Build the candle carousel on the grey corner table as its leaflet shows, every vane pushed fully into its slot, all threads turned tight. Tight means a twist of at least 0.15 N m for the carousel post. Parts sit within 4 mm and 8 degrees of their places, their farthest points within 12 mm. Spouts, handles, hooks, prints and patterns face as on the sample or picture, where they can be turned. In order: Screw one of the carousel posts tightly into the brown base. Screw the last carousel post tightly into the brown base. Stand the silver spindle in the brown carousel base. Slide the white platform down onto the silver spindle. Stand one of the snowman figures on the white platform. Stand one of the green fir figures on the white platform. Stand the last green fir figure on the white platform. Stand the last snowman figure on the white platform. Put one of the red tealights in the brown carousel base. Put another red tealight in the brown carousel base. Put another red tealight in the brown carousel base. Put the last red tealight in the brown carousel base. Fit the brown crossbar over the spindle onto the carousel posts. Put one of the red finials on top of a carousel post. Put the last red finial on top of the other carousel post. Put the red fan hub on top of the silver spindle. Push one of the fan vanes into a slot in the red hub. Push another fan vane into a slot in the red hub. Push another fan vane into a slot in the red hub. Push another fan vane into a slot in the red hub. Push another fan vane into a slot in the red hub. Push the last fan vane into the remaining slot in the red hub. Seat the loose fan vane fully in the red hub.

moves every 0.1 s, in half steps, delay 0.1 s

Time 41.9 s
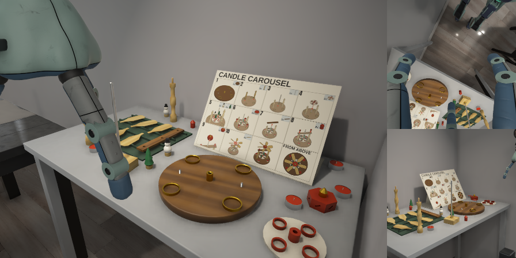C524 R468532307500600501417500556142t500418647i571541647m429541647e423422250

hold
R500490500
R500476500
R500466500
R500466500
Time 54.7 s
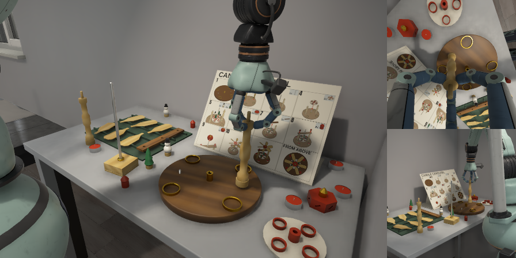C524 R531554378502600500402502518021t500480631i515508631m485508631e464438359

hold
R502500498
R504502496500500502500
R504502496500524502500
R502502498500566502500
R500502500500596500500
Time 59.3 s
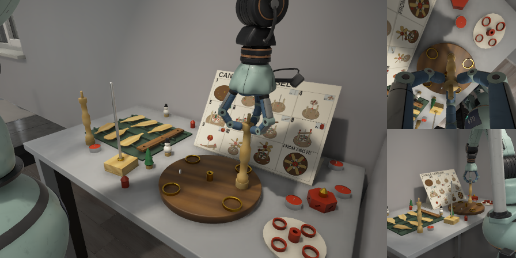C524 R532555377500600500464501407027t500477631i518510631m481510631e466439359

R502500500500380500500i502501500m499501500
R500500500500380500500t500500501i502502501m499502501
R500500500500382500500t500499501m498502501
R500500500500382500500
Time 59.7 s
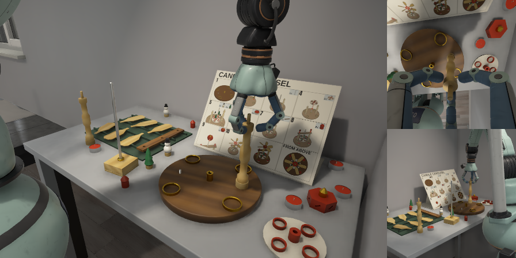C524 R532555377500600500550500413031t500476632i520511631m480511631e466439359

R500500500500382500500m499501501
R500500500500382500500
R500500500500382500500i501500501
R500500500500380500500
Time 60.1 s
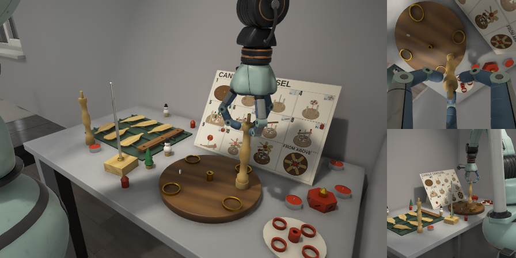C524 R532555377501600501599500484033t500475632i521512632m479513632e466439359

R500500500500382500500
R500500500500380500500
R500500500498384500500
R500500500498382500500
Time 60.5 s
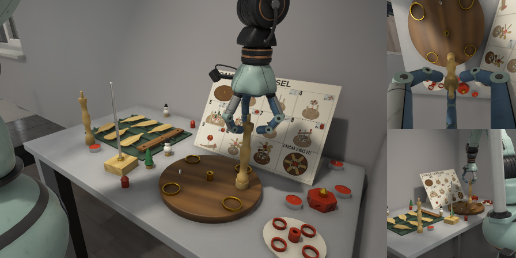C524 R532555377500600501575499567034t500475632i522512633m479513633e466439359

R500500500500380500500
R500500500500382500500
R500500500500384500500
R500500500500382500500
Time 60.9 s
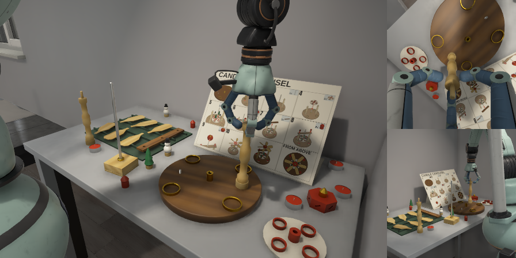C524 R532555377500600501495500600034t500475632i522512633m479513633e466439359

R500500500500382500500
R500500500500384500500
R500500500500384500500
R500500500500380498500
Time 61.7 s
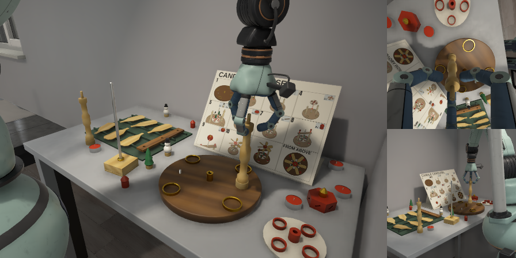C524 R532555377500600501400500499034t500475632i522512633m479513633e466439359

hold
Rt500505501i495498500m504497500
hold
Rt500505500i495498500m504497500
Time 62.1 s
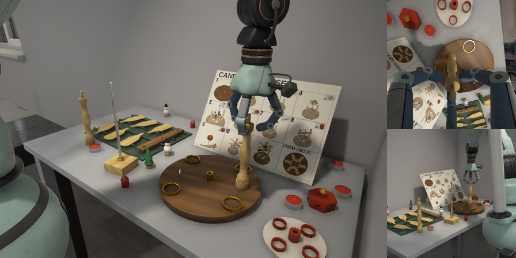C524 R532555377500600501400500499028t500478633i519511633m481511633e466439359

Rt500504500i495497500m504498500
R500500500500506500500t500503500i498498500m500500499
R500500500500542500500t500503500i500500499m500501500
R500502500500582500500t500499499i498499498m502499499
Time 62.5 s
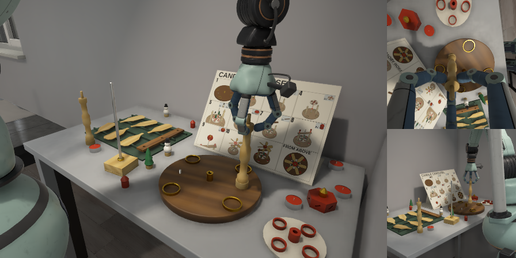C524 R532555377500600501401500512023t500482633i517509633m482511633e466439359

R500502500500600500500t500501498i494498497m506497497
R500500502500604500500t500503497i491496495m508495495
R500500502500602500500t500505497i490495494m509494494
R502500500500604500500m508495495
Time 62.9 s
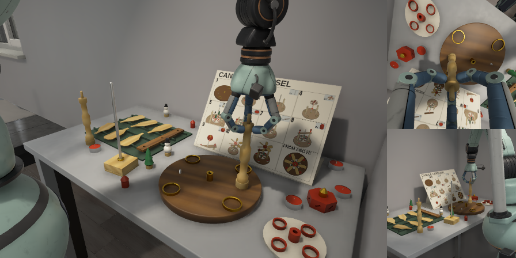C524 R532555377501600501437500577021t500482632i517508632m484510632e466439359

R502498500500602500500
R502498500500602500500m507495496
R502498500500602500500i490497495
R502498500502602500500
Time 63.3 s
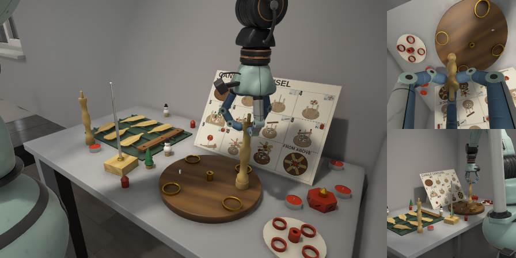C524 R532555377501600500509500600021t500482632i517507632m484510632e466439359

R502498500502602500500
R504498500500604500500
R504500500500604500500
R502500500500604500500
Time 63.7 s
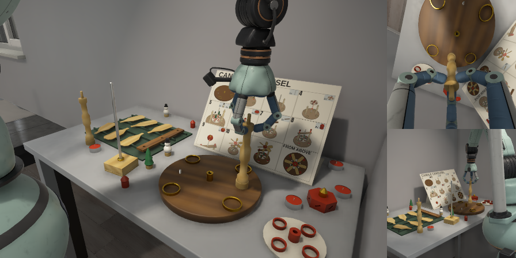C524 R532555377501600500576499565021t500482632i517507632m484509632e466439359

R502498498500602500500
R504500498500602500500
R502500498502602500500
R502498498502604500500
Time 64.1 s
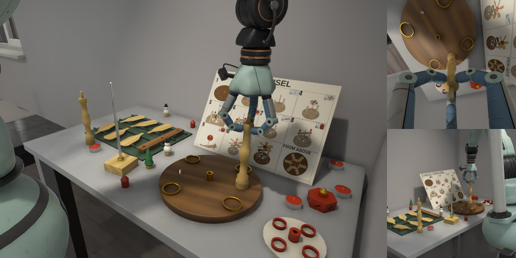C524 R532555377501600500600500494021t500481632i516507632m484509632e466439359

R502500498500604500500
R502500500500602500500
R502500498500602500500
R502500498500602500500
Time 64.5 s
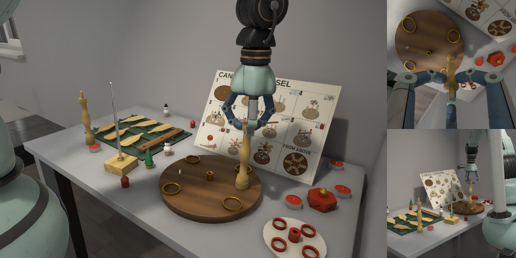C524 R532555377500600500566500425021t500481632i516507632m484509632e466440359

R502500500500602500500
R502500500500604500500
R500500498500602500500
R500500498500604500500
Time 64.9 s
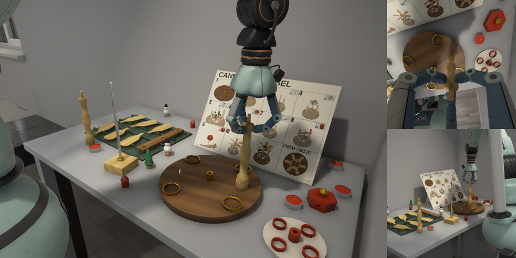C524 R532555377500600500496500400021t500482632i516507632m483509632e466440359

R502500500500604500500
R502500500500606500500
R500500500500604498500
R500500500500594498500
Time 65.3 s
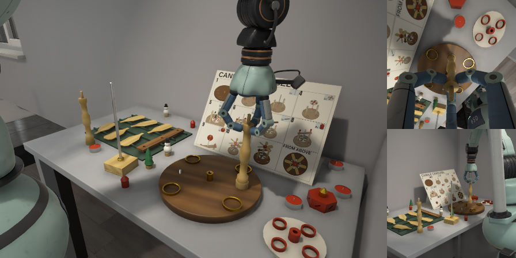C524 R532555377501600500426501432021t500482632i516508632m483509632e466439359

R500500500500558500500
R502500500500522500500
Rt500504498i492498496m507495496
Rt500503499i493498497m506496497
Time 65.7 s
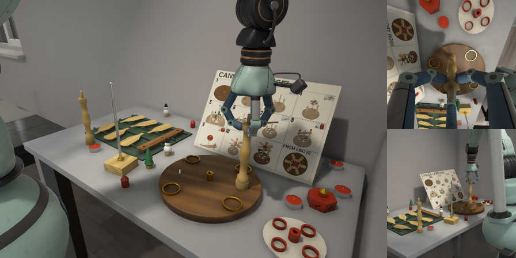C524 R532555377501600500411501454021t500482632i516508632m483510632e466439359

Ri494498497m505497497
Rt500501499i498499499m502499499
R500500500500490502500t500499500i501500500m499500500
R500500500500450502500t500497500i503501500m498501500
R500500500500406500500t500495500i504502500m496502500
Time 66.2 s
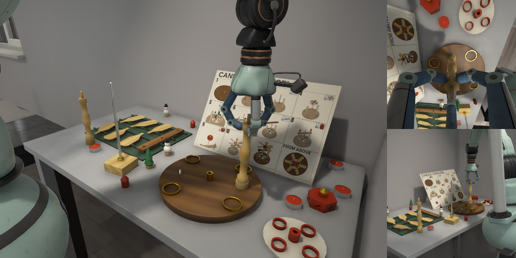C524 R532555377500600500415500447023t500481632i517509633m482510633e466440359

R498500500500386500500t500494500i505504499m496503499
R498500500500380500500t500496500
R498500500500380500500i502502500m499501500
R500500500500382500500
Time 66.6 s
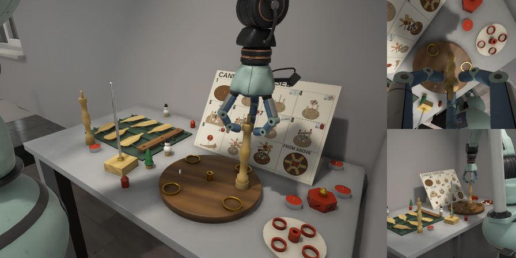C524 R532555377500600500483500401034t500475632i521512632m478513632e466439359

R500500500500380500500
R500500500500382500500
R500500500500382500500
R500500500500380500500
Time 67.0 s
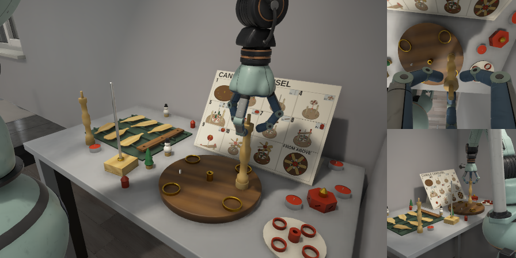C524 R532555377500600500566500425034t500475632i522512633m478513633e466439359

R500500500500380500500
R500500500500382500500
R500500500500382500500
R500500500500382500500
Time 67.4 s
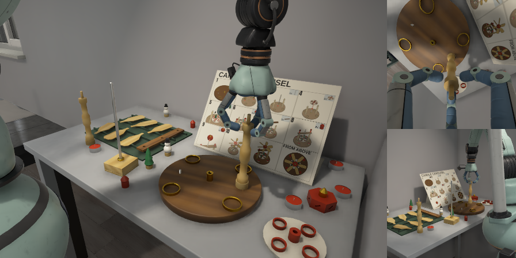C524 R532555377501600501600499505034t500475632i522512633m478513633e466439359

R500500500500382500500
R500500500500380500500
R500500500498382500500
R500500500498380500500
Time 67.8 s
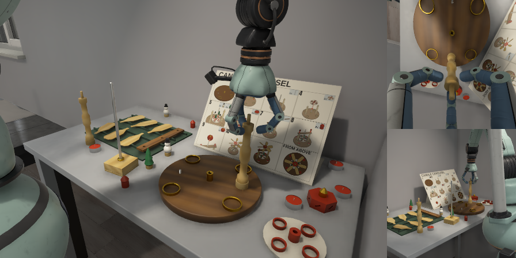C524 R532555377500600501559499581034t500475632i522512633m478513633e466439359

R500500500500380500500
R500500500500382500500
R500500500500382500500
R500500500500382500500
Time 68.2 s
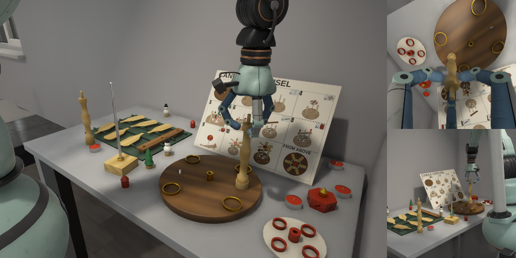C524 R532555377500600501474500596034t500475632i522512633m478513633e466439359

R500500500500382500500
R500500500500382500500
R500500500500380498500
R500500500500390498500
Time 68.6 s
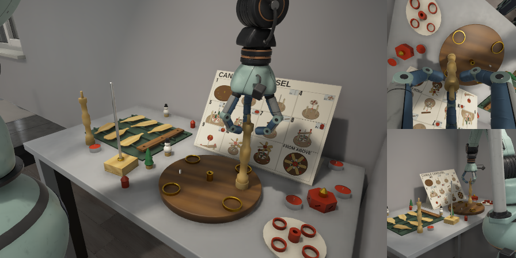C524 R532555377500600501408500540034t500475632i522512633m478513633e466439359

R500500500500432500500
R500500500500474500500
hold
hold
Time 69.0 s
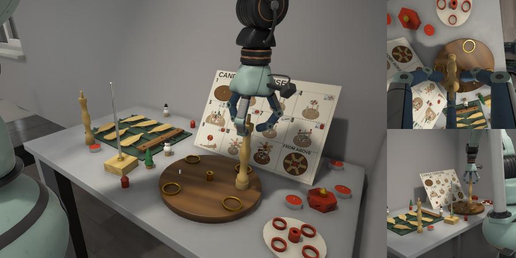C524 R532555377501600501400501499034t500475632i522512633m478513633e466439359

Rt500506501i495498500m504498500
hold
Rt500505500i495498500m504498500
R500500500500506500500t500503500i496497500m504498500
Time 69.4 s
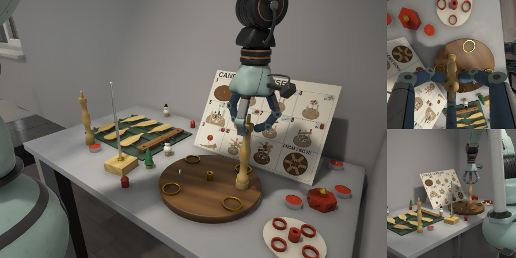C524 R532555377501600501400501499025t500480633i517510633m481511633e466439359

R500500500500542500500t500503500i496497500m504498500
R500500500500582500500t500499499i499499499m501499499
R500500500500600500500t500501498i496499497m503497497
R500502500500604500500t500503496i493498495m506495495
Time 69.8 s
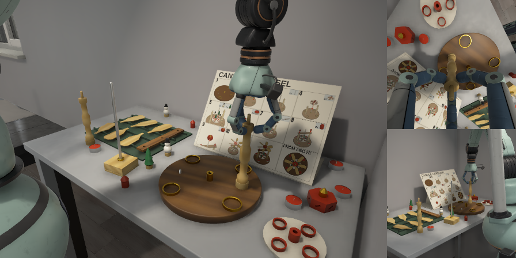C524 R532555377501600501412500548023t500480632i517509633m483511633e466439359

R500500500500602500500t500505497i491497495m507495495
R500500500500602500500
R502500500500604500500i493497496
R502498500502602500500i493497496m507495496
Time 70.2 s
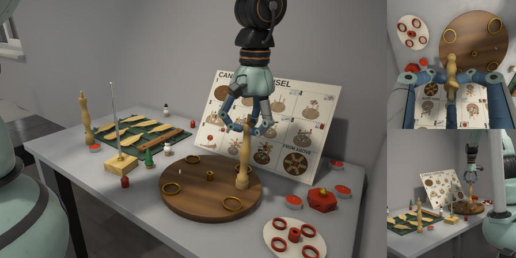C524 R531555377501600500471500596021t500482631i516508632m483510632e466439359

R502498500502604500500
R502500500500604500500
R502500500500604500500m506495496
R502498498502604500500
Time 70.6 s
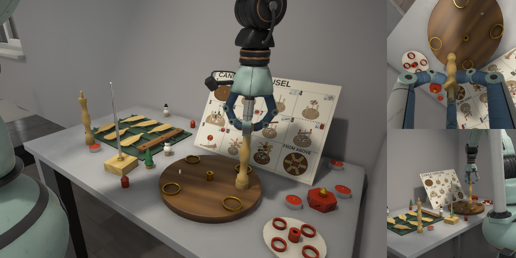C524 R531555377501600500546499589021t500482631i516508632m484510632e466439359

R500500498502604500500
R500500498500604500500
R502500498500604502500
R500500498502604500500
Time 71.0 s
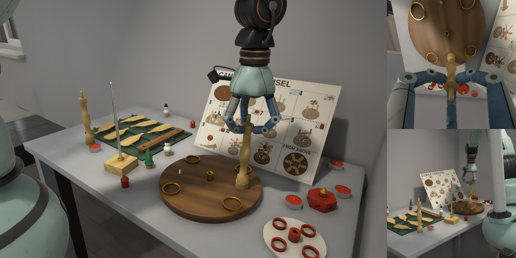C524 R532555377500600500595500532021t500482631i516508632m484509632e466440359

R500500498502604500500
R500500498500602500500i492498495m506495496
R500500498500602500500
R500500498500602500500
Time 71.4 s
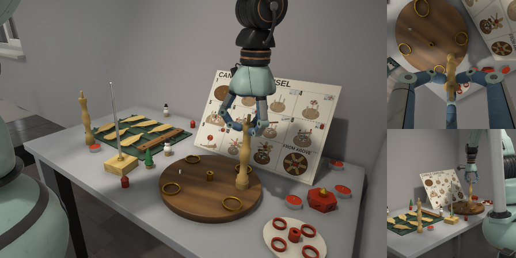C524 R532556377501600500590499456021t500482631i516508632m484509632e466439359

R500500498500602500500
R498500498500604500500
R498500498502604500500
R498500500502604500500
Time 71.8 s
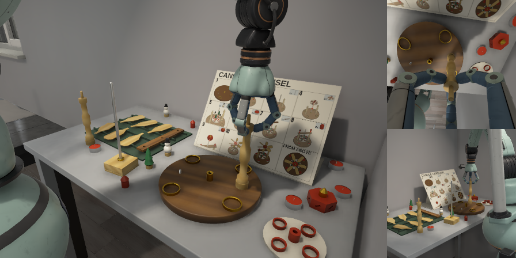C524 R532556377501600501533500406021t500481631i515508632m483509632e466440359

R498500500500604500500
R500500500500604500500
R500500500500602500500
R498500500500602500500
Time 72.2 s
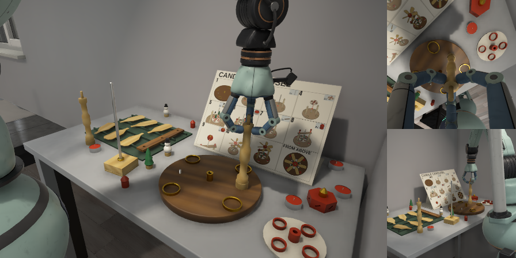C524 R532556377500600501458501409021t500481631i515508632m483509632e466440359

R498500500500602500500
R500500500500596500500
R500500500500562500500
hold
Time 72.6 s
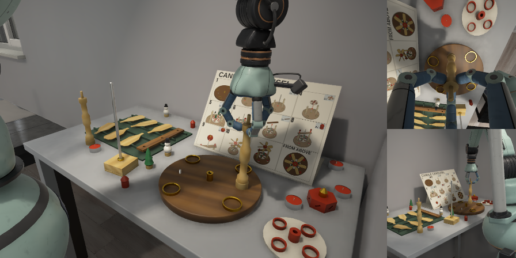C524 R532556377500600501412501453021t500481631i515508632m483509632e466440359

hold
R500500502500500500500
hold
Rt500503499i494499497m505496497
Rt500501500i498499499m502499499
R500500500500492500500t500499500i501500500m499500500
R500500500500450500500t500497500i503501500m497501500
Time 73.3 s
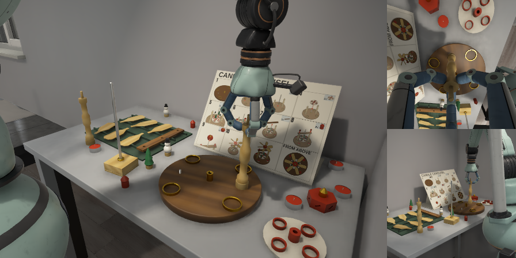C524 R532556377500600501412501453022t500481632i516509632m483509632e466440359

R500500500498406500500t500495500i504502500m496502500
R500500500498384500500
R500500500500384500500i503502500
R500500500500382500500m499501500
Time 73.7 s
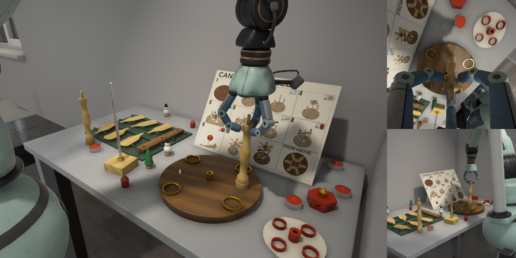C524 R532556377500600500461500408030t500476632i520510632m479511632e466440359

R500500500500380500500
R500500500500382500500t500499501i501501501
R500500500500382500500
R500500500500382500500m500501500
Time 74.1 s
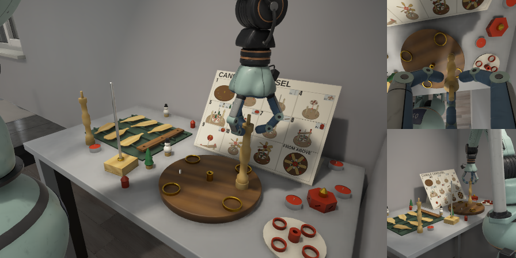C524 R532556377501600500548500412033t500475632i521512632m479512632e466439359

R500500500500382500500
R500500500500380500500
R500500500500380500500
R500500500500382500500
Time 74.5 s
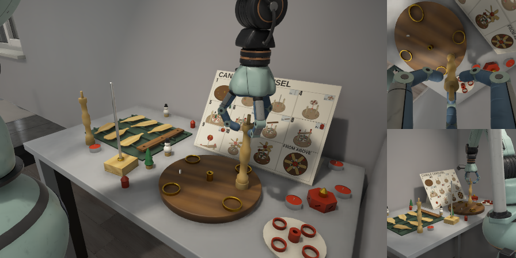C524 R532556377501600501598499482034t500475633i521512633m479512632e466439359

R500500500500380500500
R500500500498382500500
R500500500498382500500
R500500500500380500500
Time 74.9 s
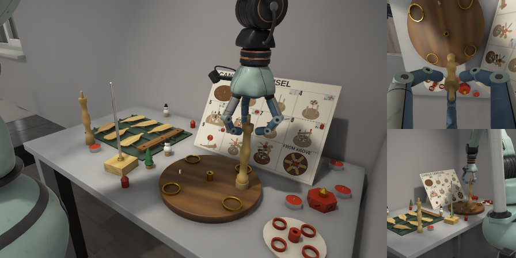C524 R532556377501600500576499565034t500475633i521512633m479512632e466439359

R500500500500382500500
R500500500500380500500
R500500500500380500500
R500500500498382500500
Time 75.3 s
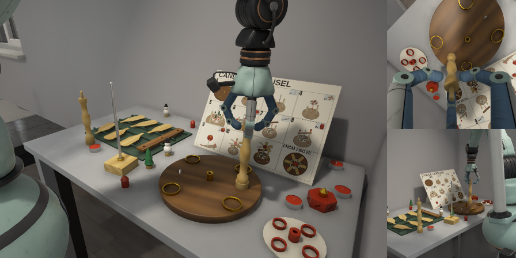C524 R532556377500600501496499600034t500475633i521512633m479513632e466439359

R500500500498382500500
R500500500500382500500
R500500500500382500500
R500500500500382500500
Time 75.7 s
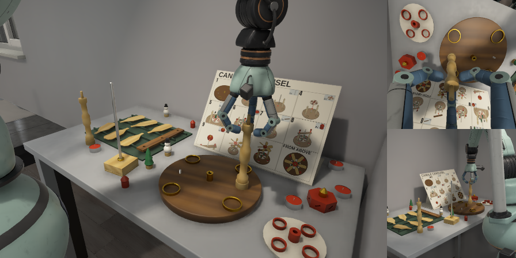C524 R532556377500600501420500560034t500475633i521512633m479513632e466440359

R500500500500390500500
R500500500500430500500
hold
hold
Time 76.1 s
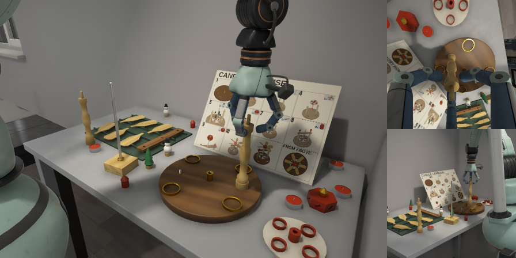C524 R532556377500600500400500500034t500475633i521512633m479513632e466440359

hold
Rt500506500i495498500m504498501
hold
Ri495497500m504497500
R500500500500506500500t500503500i495497500m505497500
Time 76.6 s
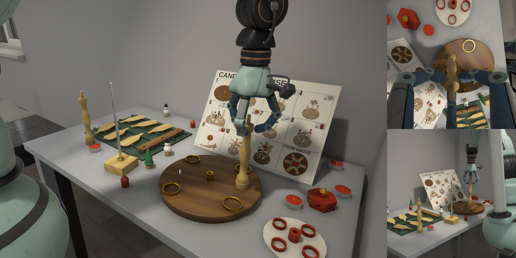C524 R532556377500600500400500500026t500480633i518510633m482511633e466440359

R500500500500544500500t500498500i499499500m505497500
R500500500500588500500t500499499i498499499m501499499
R500502500500608500500t500502497i495498496m504497496
R502502500500610500500t500505497i492496494m506495494
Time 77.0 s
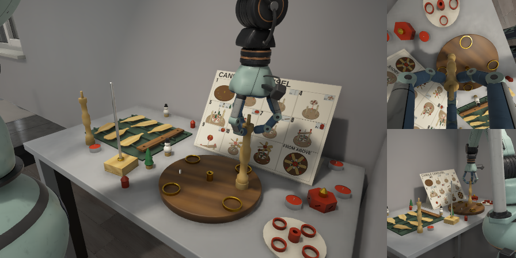C524 R531556377500600500409500542023t500479633i517509633m484510633e466440359

R502500498500612500500t500506497i491496494m508495494
R500498498500610500500m507495495
R500498500500612500500t500504498
R500498500500610500500
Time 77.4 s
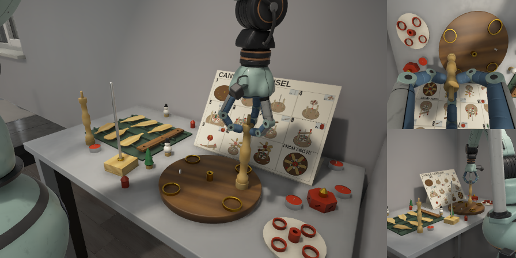C524 R531556377500600500470500595021t500481631i516509632m485510632e466440359

R500498498500610500500
R500498498502612500500
R500500500502610500500
R500498498500610500500
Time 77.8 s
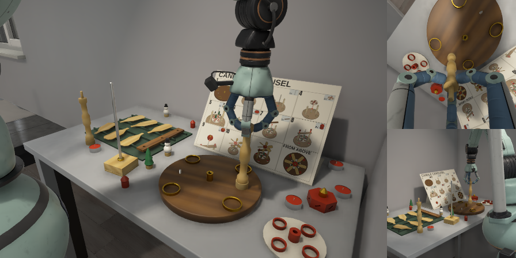C524 R531556377501600501550499586021t500481631i516509632m485510632e466440359

R500498498500610500500
R500500500500610500500
R500498498500612500500
R500498498502610500500
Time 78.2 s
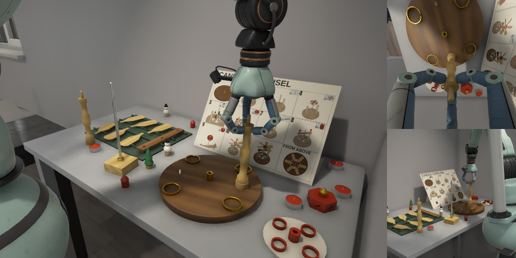C524 R532556377500600500598500522021t500481631i516509632m485510632e466440359

R500500500502610500500
R500500500500612500500
R500498500500610500500
R500498500500608500500
